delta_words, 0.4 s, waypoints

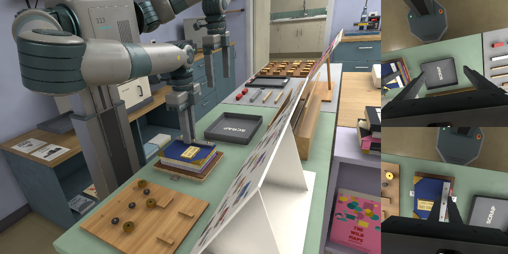R -44 363 695, 0 100 0, 51 0 86, 19. L 84 240 921, 0 100 1, 55 -1 84, 121. Camera 431, -5 42 90, 99 11 0

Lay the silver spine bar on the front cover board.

R down 5 tipaway 0 close 19
